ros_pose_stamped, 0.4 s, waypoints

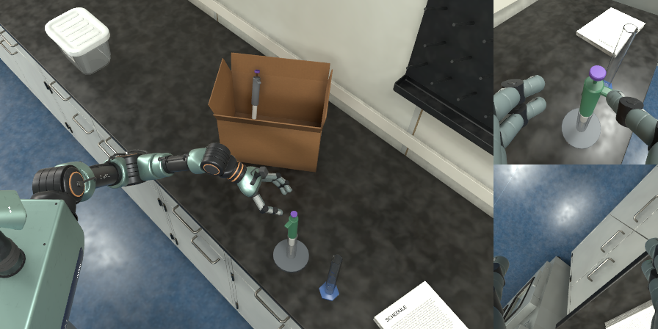R 658 -237 263, 0 0 -100, 0 100 0, 126, tips 0 -75 146, 12 74 147, -12 74 147. L 630 346 305, 79 -21 -58, -26 -97 -1, 59, tips 0 38 145, 12 -37 147, -12 -37 147. Camera 606 -417 1594, -5 57 -82, 100 4 -4
right_pose: {position: {x: 0.6576, y: -0.2367, z: 0.2631}, orientation: {x: 0.000, y: -1.000, z: 0.001, w: 0.001}}
right_gripper: {position: 0.1261}
right_thumb: {thumb_x: 0.0000, thumb_y: -0.0749, thumb_z: 0.1456}
right_index: {index_x: 0.0115, index_y: 0.0736, index_z: 0.1467}
right_middle: {middle_x: -0.0115, middle_y: 0.0736, middle_z: 0.1467}
left_pose: {position: {x: 0.6299, y: 0.3456, z: 0.3051}, orientation: {x: 0.880, y: -0.117, z: 0.457, w: 0.057}}
left_gripper: {position: 0.0586}
left_thumb: {thumb_x: 0.0000, thumb_y: 0.0385, thumb_z: 0.1454}
left_index: {index_x: 0.0115, index_y: -0.0374, index_z: 0.1467}
left_middle: {middle_x: -0.0115, middle_y: -0.0370, middle_z: 0.1467}

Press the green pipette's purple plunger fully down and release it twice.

right_pose: {position: {x: 0.6576, y: -0.2369, z: 0.2629}, orientation: {x: 0.000, y: -1.000, z: 0.001, w: 0.001}}
left_pose: {position: {x: 0.6737, y: 0.3474, z: 0.3151}, orientation: {x: 0.915, y: -0.121, z: 0.381, w: 0.051}}
left_gripper: {position: 0.0593}
left_thumb: {thumb_x: 0.0000, thumb_y: 0.0386, thumb_z: 0.1452}
left_index: {index_x: 0.0115, index_y: -0.0376, index_z: 0.1467}
left_middle: {middle_x: -0.0115, middle_y: -0.0376, middle_z: 0.1467}
